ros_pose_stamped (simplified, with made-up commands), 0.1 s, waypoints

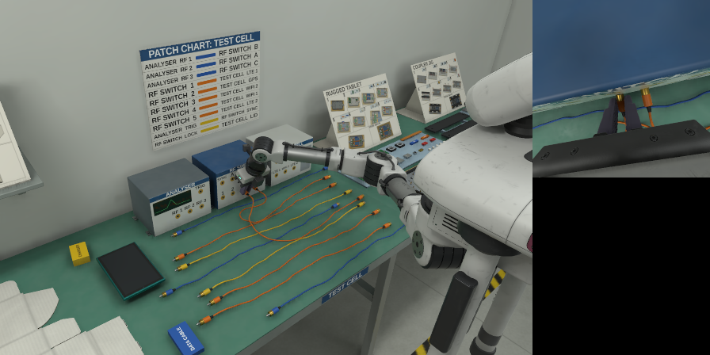R 937 32 852, 43 0 -90, 1 -100 0, 13. Base. Camera -65 755 1666, 66 -54 -52, -62 -78 2
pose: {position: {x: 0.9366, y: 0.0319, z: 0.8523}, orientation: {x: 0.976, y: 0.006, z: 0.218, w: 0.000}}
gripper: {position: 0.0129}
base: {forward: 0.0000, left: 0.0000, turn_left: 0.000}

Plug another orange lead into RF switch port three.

pose: {position: {x: 0.9348, y: 0.0327, z: 0.8526}, orientation: {x: 0.975, y: 0.011, z: 0.220, w: -0.003}}
gripper: {position: 0.0279}
base: {forward: 0.0000, left: -0.0006, turn_left: 0.000}
